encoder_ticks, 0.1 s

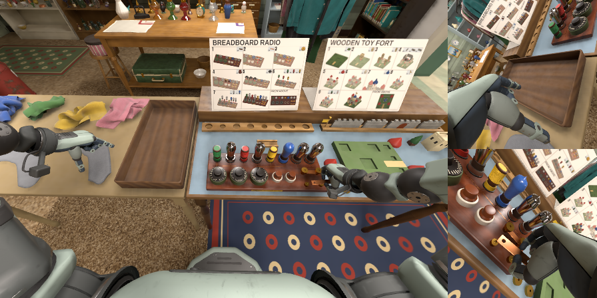R joints 153 34 -28 135 -13 22 -46, 394 -342 851, 0 0 -100, 100 0 0, 6, tips 14 25 91, 15 49 92, 5 38 54, -8 36 48. L joints 151 10 -59 117 -62 -18 -54, 404 387 975, 0 0 -100, -86 50 0, 61, tips 12 11 103, 13 -89 104, 5 -36 62, -9 -34 55. Torso joints 671. Base. Camera 129 8 1396, 59 1 -81, 2 -100 0
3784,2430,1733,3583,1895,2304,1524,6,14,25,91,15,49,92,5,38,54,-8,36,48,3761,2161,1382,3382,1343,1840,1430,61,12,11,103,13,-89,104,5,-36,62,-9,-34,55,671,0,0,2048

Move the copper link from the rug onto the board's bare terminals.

3789,2431,1729,3586,1893,2305,1520,0,15,30,89,16,45,89,5,38,54,-8,35,49,3765,2160,1379,3387,1342,1840,1427,61,12,11,103,13,-90,104,5,-36,62,-9,-34,55,671,18,0,2047
